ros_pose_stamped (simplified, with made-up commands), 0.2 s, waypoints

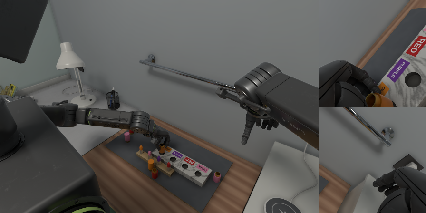R 541 -174 1133, 0 0 -100, 100 0 0, 81, tips 13 -10 103, 18 89 104, 3 90 105, -11 90 102, -24 88 86. L 531 166 854, 0 0 -100, -100 9 0, 19, tips 13 -23 104, 20 -54 105, 5 -55 105, -8 -36 47, -18 -35 43. Base. Camera 79 -296 1478, 58 61 -54, 72 -70 -1
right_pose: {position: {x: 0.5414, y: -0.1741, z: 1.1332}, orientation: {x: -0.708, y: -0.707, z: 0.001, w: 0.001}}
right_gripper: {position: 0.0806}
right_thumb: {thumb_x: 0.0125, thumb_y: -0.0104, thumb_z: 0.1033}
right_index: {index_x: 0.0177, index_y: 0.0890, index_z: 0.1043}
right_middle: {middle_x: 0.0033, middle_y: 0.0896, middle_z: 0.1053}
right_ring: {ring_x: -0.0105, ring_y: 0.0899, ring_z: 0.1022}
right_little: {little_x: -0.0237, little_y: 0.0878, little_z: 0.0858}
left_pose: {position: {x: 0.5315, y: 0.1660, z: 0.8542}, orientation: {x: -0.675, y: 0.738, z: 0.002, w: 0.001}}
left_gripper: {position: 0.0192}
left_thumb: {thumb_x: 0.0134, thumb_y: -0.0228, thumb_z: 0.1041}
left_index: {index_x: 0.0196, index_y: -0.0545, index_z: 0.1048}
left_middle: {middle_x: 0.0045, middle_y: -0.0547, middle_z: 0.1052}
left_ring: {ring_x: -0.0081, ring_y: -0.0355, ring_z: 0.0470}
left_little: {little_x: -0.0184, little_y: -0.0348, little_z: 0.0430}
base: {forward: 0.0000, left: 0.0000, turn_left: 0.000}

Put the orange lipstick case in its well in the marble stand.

right_pose: {position: {x: 0.5414, y: -0.1741, z: 1.1331}, orientation: {x: -0.708, y: -0.707, z: 0.001, w: 0.001}}
left_pose: {position: {x: 0.5304, y: 0.1667, z: 0.8479}, orientation: {x: -0.675, y: 0.738, z: 0.013, w: 0.012}}
left_gripper: {position: 0.0042}
left_thumb: {thumb_x: 0.0143, thumb_y: -0.0356, thumb_z: 0.1003}
left_index: {index_x: 0.0186, index_y: -0.0474, index_z: 0.1028}
left_middle: {middle_x: 0.0045, middle_y: -0.0480, middle_z: 0.1029}
left_ring: {ring_x: -0.0082, ring_y: -0.0356, ring_z: 0.0469}
left_little: {little_x: -0.0179, little_y: -0.0341, little_z: 0.0437}
